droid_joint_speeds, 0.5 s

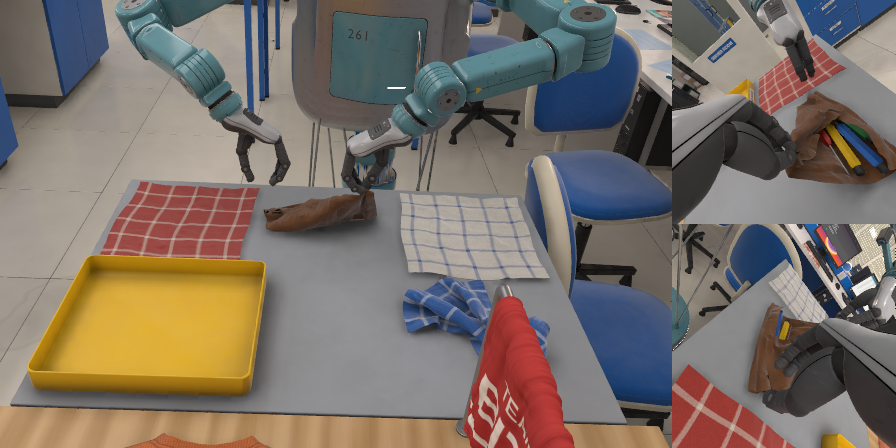R joints 56 58 -64 109 94 -58 -57, 427 -187 82, 14 4 -99, -6 100 3, 30, tips 15 24 124, 21 69 125, 4 69 125. L joints 91 29 -100 95 95 -41 -10, 475 13 116, -7 -3 -100, -29 96 -1, 0, tips 15 -46 121, 21 -54 124, 4 -54 123. Torso joints 307. Base. Camera 1446 62 685, -82 -8 -56, -13 99 5

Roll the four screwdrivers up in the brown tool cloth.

[0.00, 0.00, 0.00, 0.00, 0.00, 0.00, 0.00, 0.69, 0.000, 0.000, 0.000, 0.000, 0.000, 0.000, 0.000, 0.000, 0.000, -0.13, -0.06, 0.09, -0.39, 0.31, -0.11, -0.45, 1.00, 0.000, 0.000, 0.000, 0.000, 0.000, 0.000, 0.000, 0.000, 0.000, 0.001, 0.000, 0.000, 0.000]
